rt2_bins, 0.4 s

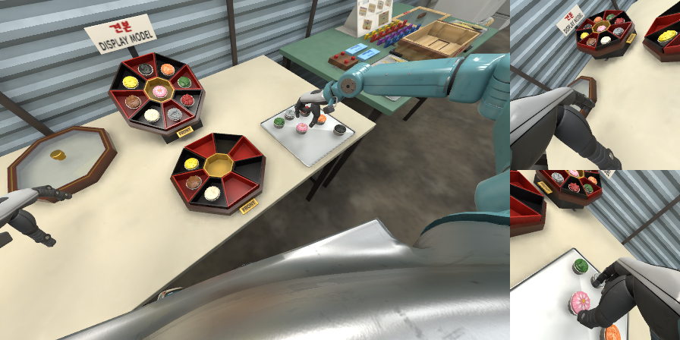R 561 -368 66, 0 0 -100, 94 35 0, 34, tips 15 13 124, 15 81 126, 6 43 74. L 407 391 102, 0 0 -100, -100 5 0, 96, tips 15 12 123, 21 -105 124, 4 -105 125. Base. Head -19 57. Camera 124 -22 528, 51 -17 -84, -32 -95 0

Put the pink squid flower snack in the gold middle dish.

0 129 127 113 128 128 126 163 128 128 128 128 128 128 128 128 128 128 128 128 128 128 128 0 128 128 128 128 128 128 128 128 128 128 128 128 128 128
